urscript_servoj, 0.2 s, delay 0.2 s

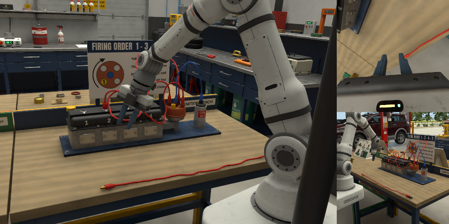R joints -15 21 110 27 38 51, 564 200 184, 16 33 -93, -80 -51 -32, 28. Torso joints 555. Base. Camera -302 648 559, 77 -56 -32, -58 -82 4
servoj([-0.2614, 0.3694, 1.9123, 0.4720, 0.6636, 0.8849])
rq_move(191)
set_torso([0.555])
set_base([0.000, 0.000, 0.0000])

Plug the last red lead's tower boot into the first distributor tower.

servoj([-0.2146, 0.3553, 2.0495, 0.8173, 0.6805, 0.7688])
